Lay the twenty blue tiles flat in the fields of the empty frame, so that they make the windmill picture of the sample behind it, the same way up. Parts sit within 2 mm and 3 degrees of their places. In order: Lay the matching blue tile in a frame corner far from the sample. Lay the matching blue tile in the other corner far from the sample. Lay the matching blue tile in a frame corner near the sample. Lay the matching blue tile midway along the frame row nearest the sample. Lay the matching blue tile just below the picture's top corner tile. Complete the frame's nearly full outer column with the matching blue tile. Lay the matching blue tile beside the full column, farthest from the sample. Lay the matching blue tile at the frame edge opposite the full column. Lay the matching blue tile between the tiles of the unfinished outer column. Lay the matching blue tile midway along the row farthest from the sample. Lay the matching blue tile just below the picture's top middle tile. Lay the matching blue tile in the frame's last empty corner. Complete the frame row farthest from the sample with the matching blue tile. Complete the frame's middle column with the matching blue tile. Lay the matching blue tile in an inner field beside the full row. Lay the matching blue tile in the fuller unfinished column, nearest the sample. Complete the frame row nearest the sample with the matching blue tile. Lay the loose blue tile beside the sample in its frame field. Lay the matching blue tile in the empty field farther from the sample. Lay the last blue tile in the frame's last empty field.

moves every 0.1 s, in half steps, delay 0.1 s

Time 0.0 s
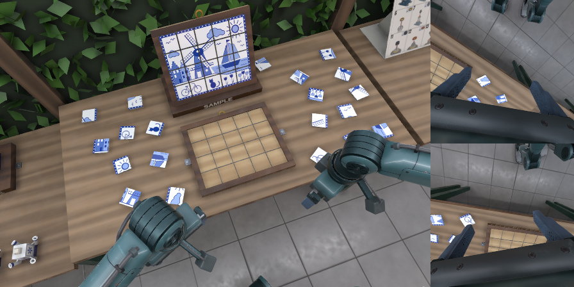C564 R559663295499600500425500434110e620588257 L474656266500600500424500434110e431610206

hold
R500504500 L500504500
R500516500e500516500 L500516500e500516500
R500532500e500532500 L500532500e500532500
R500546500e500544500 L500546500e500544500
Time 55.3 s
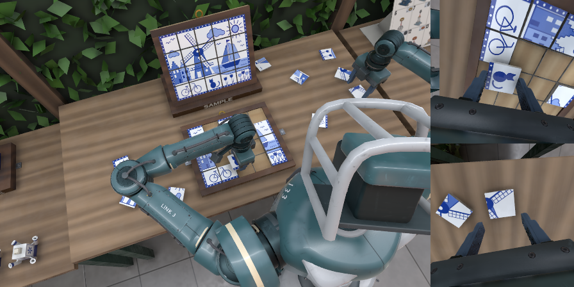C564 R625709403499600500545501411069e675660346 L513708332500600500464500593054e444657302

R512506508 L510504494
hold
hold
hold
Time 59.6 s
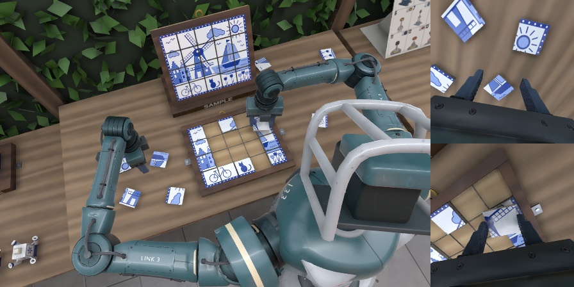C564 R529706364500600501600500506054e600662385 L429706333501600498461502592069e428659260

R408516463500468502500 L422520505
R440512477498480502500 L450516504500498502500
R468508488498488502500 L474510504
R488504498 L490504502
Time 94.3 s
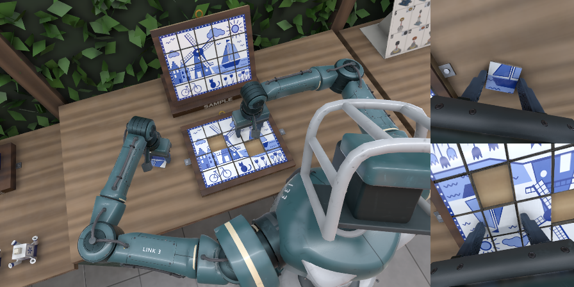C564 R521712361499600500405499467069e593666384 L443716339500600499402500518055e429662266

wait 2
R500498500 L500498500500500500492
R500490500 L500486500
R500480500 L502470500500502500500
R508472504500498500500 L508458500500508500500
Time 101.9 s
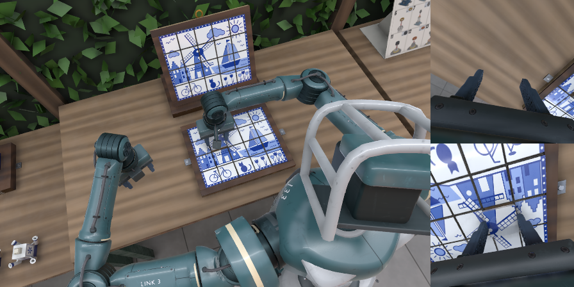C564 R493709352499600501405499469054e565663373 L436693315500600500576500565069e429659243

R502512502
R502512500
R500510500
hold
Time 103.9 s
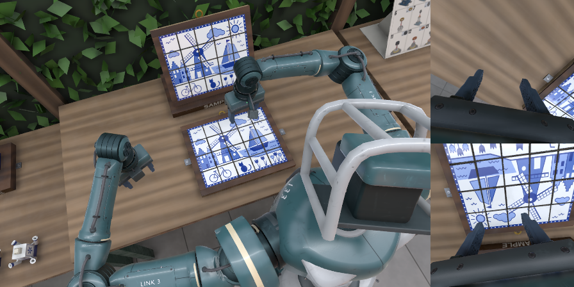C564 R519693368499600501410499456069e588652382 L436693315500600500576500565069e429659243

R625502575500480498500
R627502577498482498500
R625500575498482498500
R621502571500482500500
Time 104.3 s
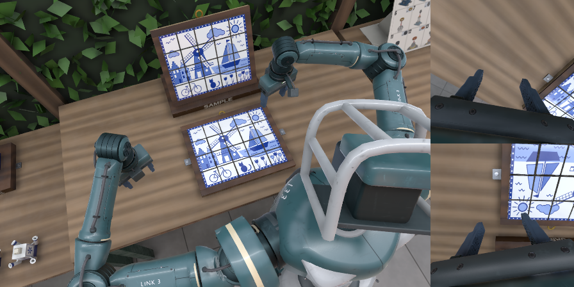C564 R545692383499600500417499444069e615652384 L436693315500600500576500565069e429659243

R605502563500484500500e592508477
R584500549500486498500e572504477
R556500533500490498500e544498484
R530500518e520502492
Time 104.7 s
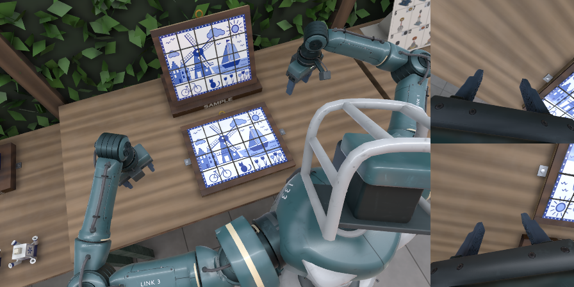C564 R563692394499600500424499435069e635655380 L436692315500600500576500565069e429658243

R512498508e504500498
hold
hold
hold
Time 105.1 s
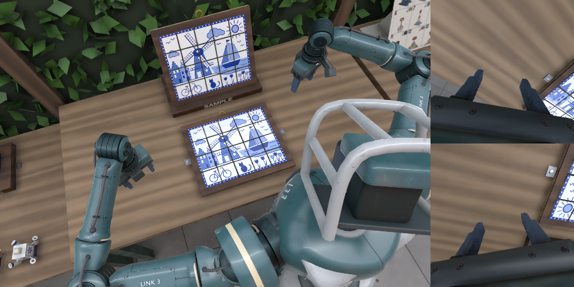C564 R568692397500600500425500434069e638655378 L436693315500600500576500565069e429659243

hold
hold
hold
hold
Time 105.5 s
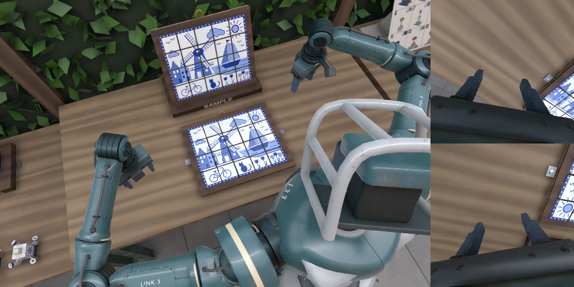C564 R568692397500600500425500434069e638655379 L436693315500600500576500565069e429659243

hold
hold
hold
hold
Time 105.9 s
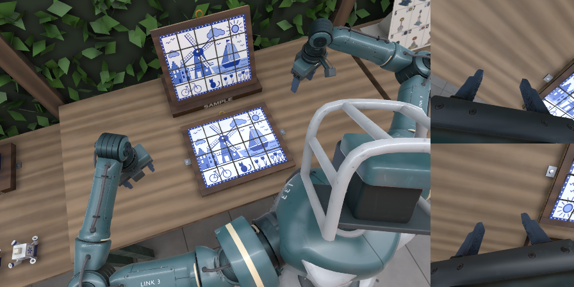C564 R568692397500600500425500434069e638655379 L436693315500600500576500565069e429659243

done
